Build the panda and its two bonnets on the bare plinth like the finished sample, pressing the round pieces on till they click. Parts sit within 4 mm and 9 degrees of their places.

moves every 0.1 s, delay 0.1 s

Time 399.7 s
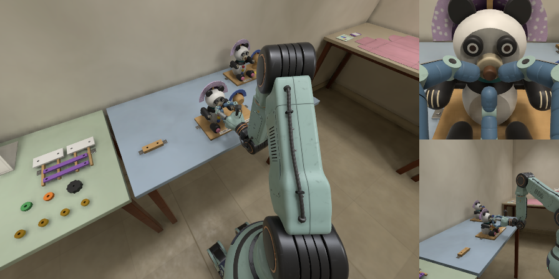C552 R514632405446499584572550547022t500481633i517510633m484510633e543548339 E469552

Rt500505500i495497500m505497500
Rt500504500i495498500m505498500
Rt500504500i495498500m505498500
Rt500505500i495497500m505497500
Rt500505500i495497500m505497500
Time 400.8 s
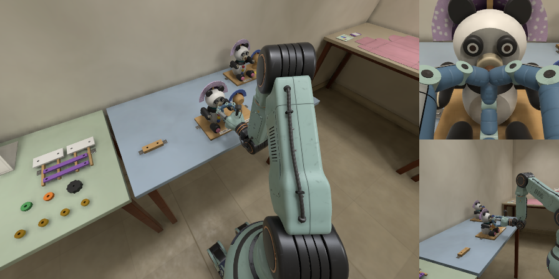C552 R514632405446499584572550548000t500492633i507504633m493504633e543548339 E469552

R499500501
R498500502
R498500504
R497500506
R495500508t500508495i489494492m510494492
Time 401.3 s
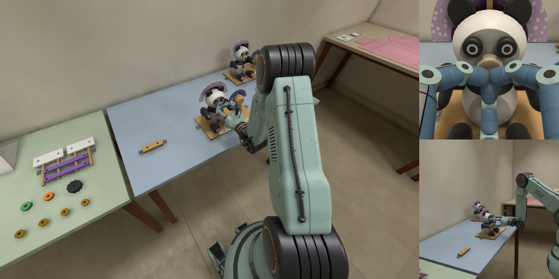C552 R513632406446499584572551548000t500492633i507504633m494504633e543548340 E469552

R494500511t500512491i483491486m516491486
R492500514t500514490i481489484m519489484
R491501516i482490485m517490485
R490500516
R489500518
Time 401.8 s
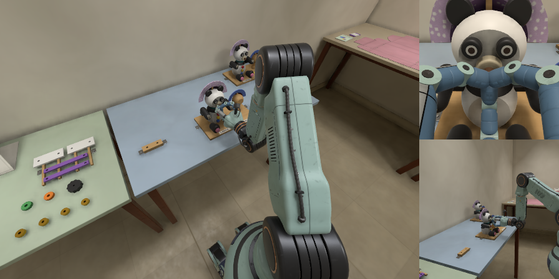C552 R512632407446499584572551547000t500494631i506503631m495503631e541548341 E469552

Rm517490487
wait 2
R492501513
R495501508
R498501503
R501500497t500512492i483491487
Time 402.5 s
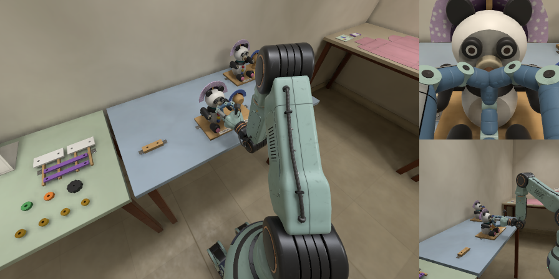C552 R513632406446499584572551547000t500494631i506503631m495503631e542548340 E469552

R507499489t500504499i492496496m507496496
R515497480t500482510i513508509m486508509
R523488477t500468513i529518513m472516512
R529479480t500470511i530518511m470517511
R530473486t500480504m479512506
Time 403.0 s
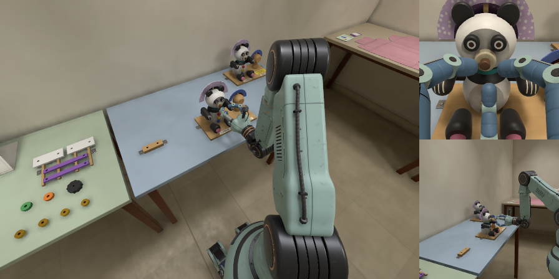C552 R521629398446499584572550547038t500471643i523513643m478513642e547545338 E469552

R529470490t500491501
R528470492
R525473493
R520478495
R516483497
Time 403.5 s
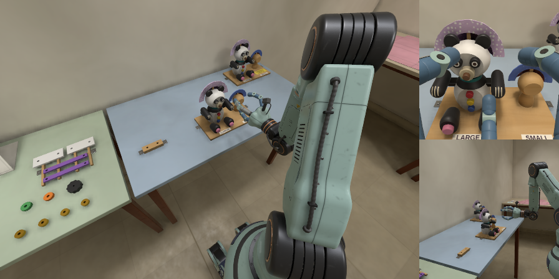C552 R536614393446499584572551547069t500457646i537521645m463521645e558531325 E469552

R509491499
hold
R500500500
hold
hold
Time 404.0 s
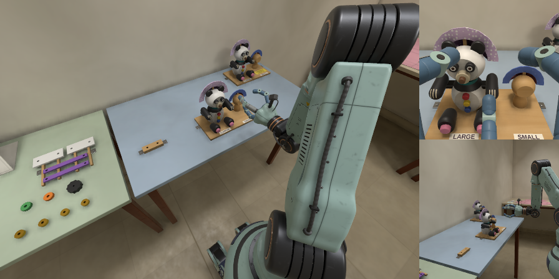C552 R540610392446499584572550547069t500457646i537521645m463521645e560527321 E469552

hold
hold
hold
hold
hold
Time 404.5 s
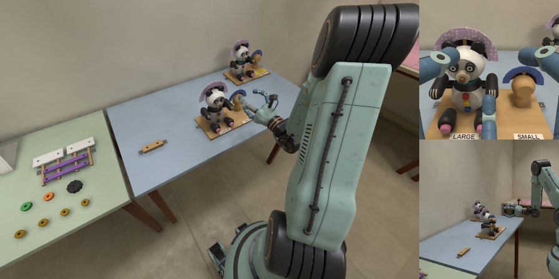C552 R540610392446499584572550547069t500457646i537521645m463521645e560527321 E469552

done
